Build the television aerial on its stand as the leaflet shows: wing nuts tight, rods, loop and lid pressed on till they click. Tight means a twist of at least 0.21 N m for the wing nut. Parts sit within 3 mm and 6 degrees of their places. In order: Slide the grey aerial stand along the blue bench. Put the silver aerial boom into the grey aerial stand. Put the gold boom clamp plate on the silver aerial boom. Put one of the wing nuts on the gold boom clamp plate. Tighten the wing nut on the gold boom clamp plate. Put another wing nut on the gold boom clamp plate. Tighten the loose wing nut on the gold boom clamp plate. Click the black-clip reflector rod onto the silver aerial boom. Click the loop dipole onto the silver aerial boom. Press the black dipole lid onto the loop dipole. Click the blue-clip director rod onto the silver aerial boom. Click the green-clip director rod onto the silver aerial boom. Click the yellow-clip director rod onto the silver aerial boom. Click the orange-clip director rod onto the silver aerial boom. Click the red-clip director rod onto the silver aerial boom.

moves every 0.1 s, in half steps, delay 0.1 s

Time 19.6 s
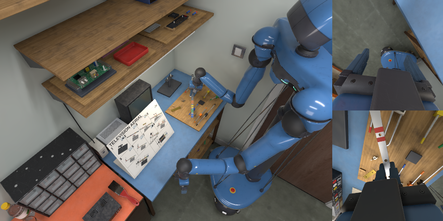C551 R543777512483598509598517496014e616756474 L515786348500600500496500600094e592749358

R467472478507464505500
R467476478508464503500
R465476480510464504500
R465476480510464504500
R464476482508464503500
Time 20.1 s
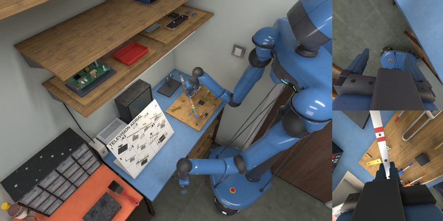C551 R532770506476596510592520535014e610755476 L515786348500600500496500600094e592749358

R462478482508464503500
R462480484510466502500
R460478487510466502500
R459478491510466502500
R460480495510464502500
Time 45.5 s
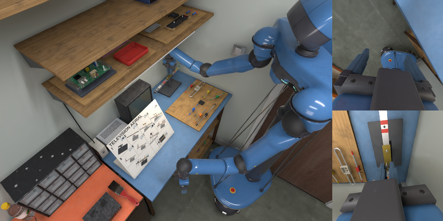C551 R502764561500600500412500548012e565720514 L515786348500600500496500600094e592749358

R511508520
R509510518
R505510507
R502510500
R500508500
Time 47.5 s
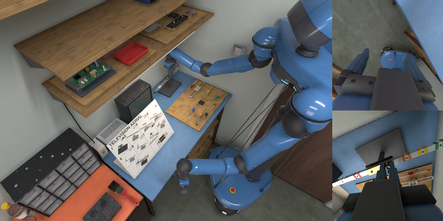C551 R503768564500600500579500561012e566720516 L516786347500600500496500600094e592749358

R500502502500602500500
R500502502500602500500
R502502502500602500500
R502502502500602500500
R502502502500602500500
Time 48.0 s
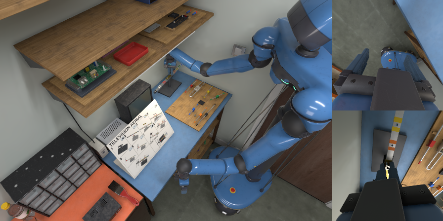C551 R503768564500600500595500469012e565720516 L515786347500600500496500600094e592749358

R502502502500602500500
R502502502500602500500
R502502502502602500500
R502502502500602500500
R502502502500602500500
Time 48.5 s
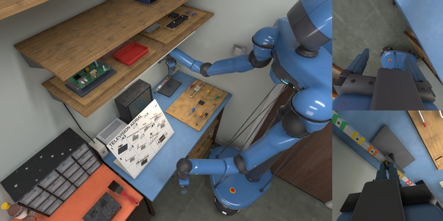C551 R503768564500600500518500402012e565720516 L515786347500600500496500600094e592749358

R502502500500604500500
R502502500500596500525
R502502500500558500500
R502502500500520500500
hold
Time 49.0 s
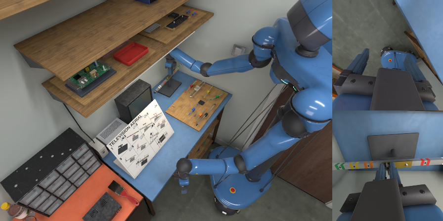C551 R503768564500600500455500411022e566720516 L515786348500600500496500600094e592749358

hold
hold
hold
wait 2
R502498500500456500500
R502498500500412500500
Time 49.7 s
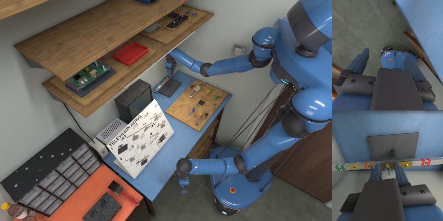C551 R503768564500600500459500409037e566720516 L515786348500600500496500600094e592749358

R500500500500398500500
R500500500500396500500
R500498500500396500500
R500498500500396500500
R500500500500398500500
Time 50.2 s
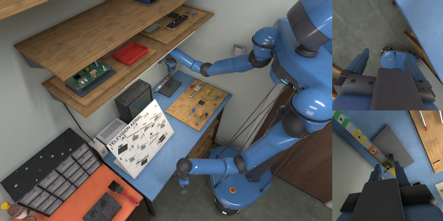C551 R503768564500600500561500420037e566720516 L515786348500600500496500600094e592749358

R500500500500398500500
R500498500500396500500
R500498500500396500500
R500498500500396500500
R502498500500396500500
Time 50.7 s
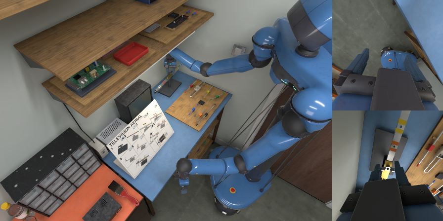C551 R503768564500600500600500507037e565720516 L515786348500600500496500600094e592749358

R502500500500396500500
R500500500500398500500
R500500500500398500500
R500498498500396500500
R500498498500396500500
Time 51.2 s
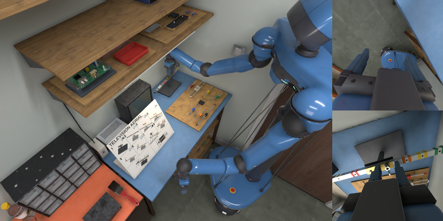C551 R503768564500600500549500587037e566720516 L515786348500600500496500600094e592749358

R500498500500396500500
R500500500500396500500
R502500500500396500500
R502500500500398500500
R500498500500396500500
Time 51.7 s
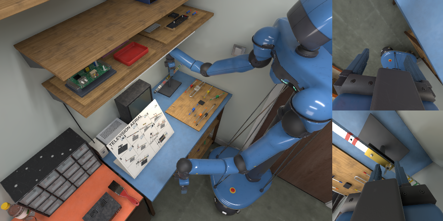C551 R503768564500600500462500593037e566720516 L515786348500600500496500600094e592749358

R500498500500396500500
R500498500500396500500
R500500500500398500500
R500498500500396500500
R500498500500396500500
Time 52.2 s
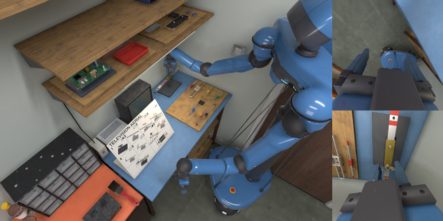C551 R503768564500600500402500520037e565720516 L515786348500600500496500600094e592749358

R500498500500404500500
R500500500500440500500
hold
hold
R502498500500500502463
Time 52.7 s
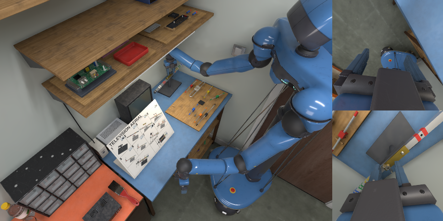C551 R503767564501600500407500464037e565720516 L515786348500600500496500600094e592749358

hold
hold
R500500500
hold
hold
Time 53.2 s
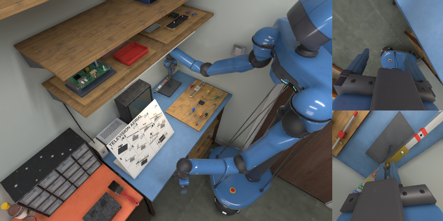C551 R503767564500600500407500464012e566720516 L515786347500600500496500600094e592749358

R502500500500508500500
R502500500500544500500
R502500500500584500500
R502500500500600500500
R502500500500604500500
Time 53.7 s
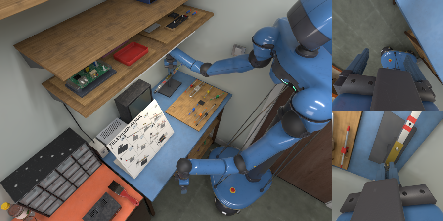C551 R503767564500600500400500506011e566720516 L515786348500600500496500600094e592749358

R500500500500604500500
R500500500500604500500
R500500500500604500500
R500500500500604500500
R500500500500602500500
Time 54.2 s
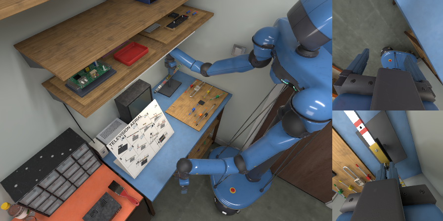C551 R503767564500600500451500587011e566720516 L515786348500600500496500600094e592749358

R500500500500602500500
R500500500500604500500
R500500502500604500500
R500500502500604500500
R500500502500604500500
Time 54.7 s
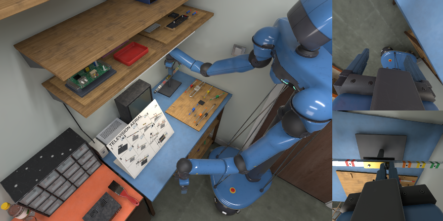C551 R503767564500600500554500584011e566720516 L516786347500600500496500600094e592749358

R500500502500604500500
R500500502500604500500
R500500502500604500500
R500500502500604500500
R502500502500604500500
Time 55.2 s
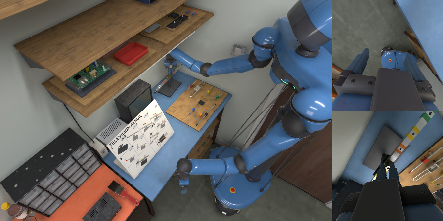C551 R503768564500600500600500501011e565720516 L515786347500600500496500600094e592749358

R502500502500604500500
R502500502500604500500
R502500502500604500500
R502500502500604500500
R502500502500604500500
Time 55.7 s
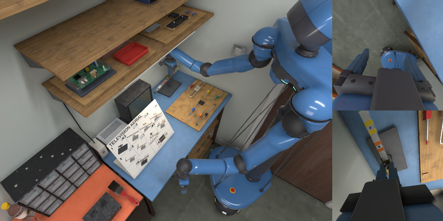C551 R503768564500600500555500417011e565720516 L515786347500600500496500600094e592749358

R502500502500604500500
R502500502500604500500
R502500500500604500500
R502500500500596500526
R502500500500558500500
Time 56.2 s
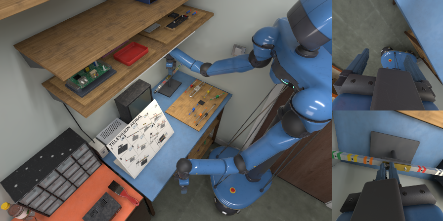C551 R503768564500600500463500407011e566720516 L515786348500600500496500600094e592749358

R502500500500520500500
hold
hold
hold
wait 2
R500498500500458500500
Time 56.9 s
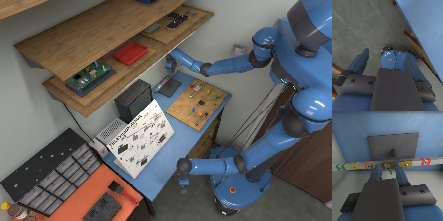C551 R503768564500600500454500411037e566720516 L515786348500600500496500600094e592749358

R502498500500414500500
R502500500500398500500
R500500500500398500500
R500500500500398500500
R500500500500398500500
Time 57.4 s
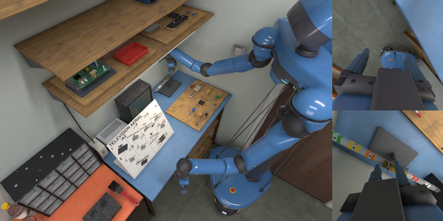C551 R503768564500600500533500406037e566720516 L515786348500600500496500600094e592749358

R500500500500398500500
R500498500500398500500
R500498500500398500500
R500498500500398500500
R500500500500400500500
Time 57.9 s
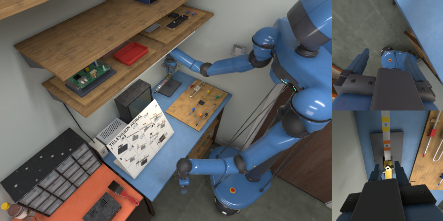C551 R503768564500600500594500466037e565720516 L515786348500600500496500600094e592749358

R502500500500398500500
R502500498500398500500
R500498500500398500500
R500498500500398500500
R500500500500398500500
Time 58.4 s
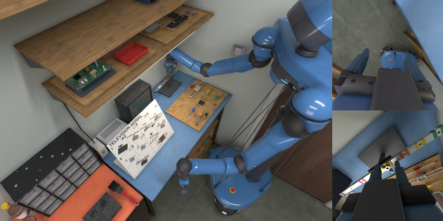C551 R503768564500600500575500566037e566720516 L515786348500600500496500600094e592749358

R500500500500398500500
R500500500500398500500
R502498500500400500500
R502498500500400500500
R500500500500398500500
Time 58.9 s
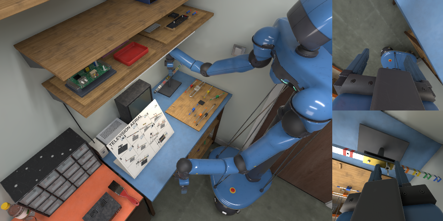C551 R503768564500600500498500600037e566720516 L515786348500600500496500600094e592749358

R500500500500398500500
R500500500502398500500
R500498500502398500500
R500498498500398500500
R500498498500398500500
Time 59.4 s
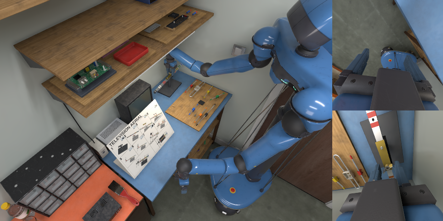C551 R503768564500600500411500545037e566720516 L515786348500600500496500600094e592749358

R500500500500398500500
R500500500500398500500
R502500500500398500500
R502500500500406500500
R500500500500442500500
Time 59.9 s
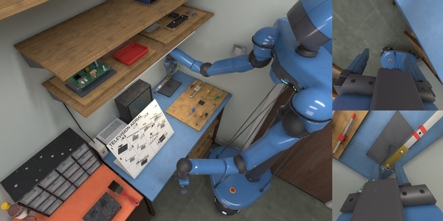C551 R503768564500600500408500460037e566720516 L515786348500600500496500600094e592749358

R500498500500480500500
hold
R500498500500500500463
R500500500
hold
hold
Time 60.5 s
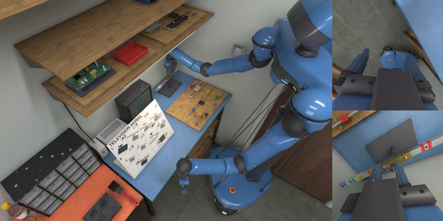C551 R503768564500600500422500438037e565720516 L515786348500600500496500600094e592749358

hold
hold
hold
hold
R502498500500508500500
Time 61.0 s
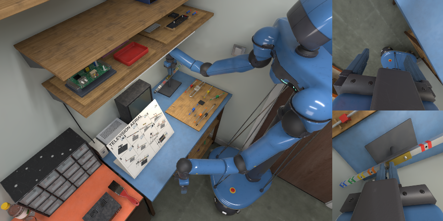C551 R503768564500600500422500438011e565720516 L515786348500600500496500600094e592749358

R502500500500544500500
R502500500500582500500
R502500500500600500500
R502500500500602500500
R502500500500602500500
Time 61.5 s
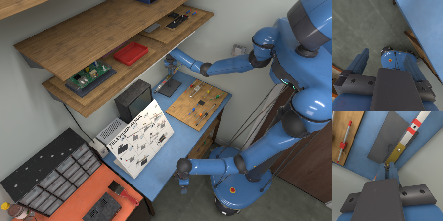C551 R503768564500600500400500495011e566720516 L515786348500600500496500600094e592749358

R502500500500602500500
R500500500500602500500
R500498500500602500500
R500498500500602500500
R500500500500602500500
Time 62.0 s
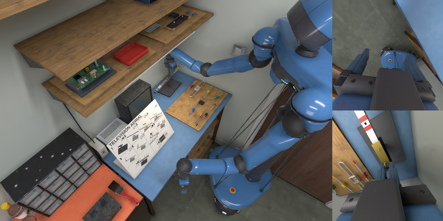C551 R503768564500600500440500580011e566720516 L515786348500600500496500600094e592749358

R500500500500602500500
R500500500500602500500
R500500500500602500500
R500498502500602500500
R500500502500602500500
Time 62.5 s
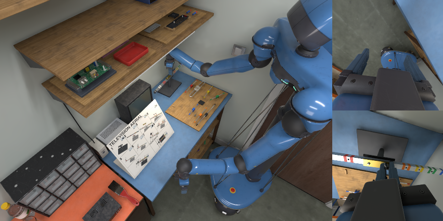C551 R503768564500600500532500595011e566720516 L515786348500600500496500600094e592749358

R500500502500602500500
R500500502500602500500
R500500502500602500500
R500500502500602500500
R500500502500602500500
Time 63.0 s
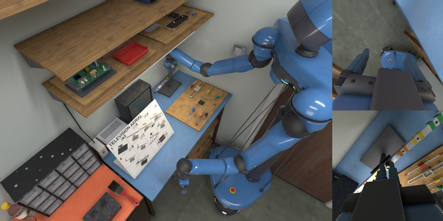C551 R503768564500600500597500526011e566720516 L515786347500600500496500600094e592749358

R502500502500602500500
R502500502500602500500
R502500502500602500500
R502498502500602500500
R502500502500602500500
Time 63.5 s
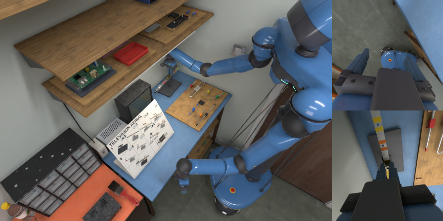C551 R503768564500600500569500428011e566720516 L515786347500600500496500600094e592749358

R502500502500602500500
R502500502500602500500
R502500502500602500500
R502500500500602500500
R502500500500596500526
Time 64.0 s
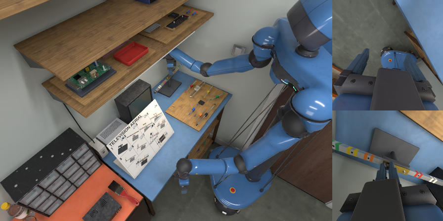C551 R503768564500600500489500401011e566720516 L515786347500600500496500600094e592749358

R502498500500558500500
R502498500500520500500
hold
R502500500
hold
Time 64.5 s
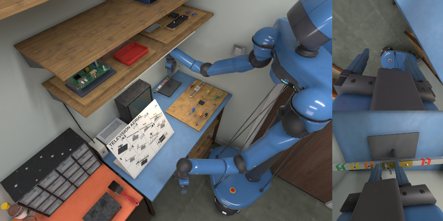C551 R504768564500600500454500411037e566720516 L515786348500600500496500600094e592749358

hold
hold
R500498500500456500500
R500498500500414500500
R500500500500400500500
R500500500500398500500
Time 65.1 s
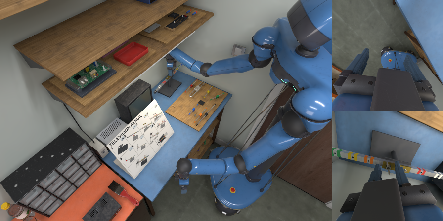C551 R503768564500600500504500400037e566720516 L515786348500600500496500600094e592749358

R500498500500398500500
R500498500500398500500
R500500498500398500500
R500500498500398500500
R500500500500398500500
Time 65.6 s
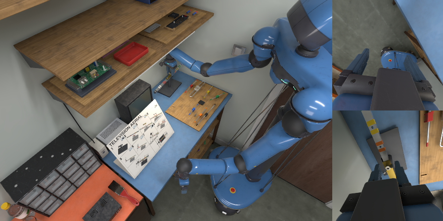C551 R503768564500600500585500448037e566720516 L515786348500600500496500600094e592749358

R500498500500398500500
R502498500500400500500
R500500500500398500500
R500500500500398500500
R500498500500398500500
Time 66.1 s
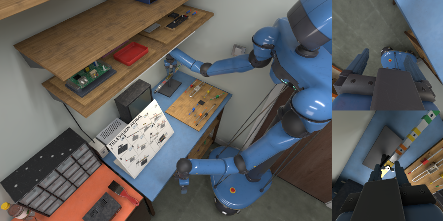C551 R503768564500600500595500532037e566720516 L515786348500600500496500600094e592749358

R500500500500398500500
R500500500500398500500
R502500500500398500500
R502498500500400500500
R500498500500398500500
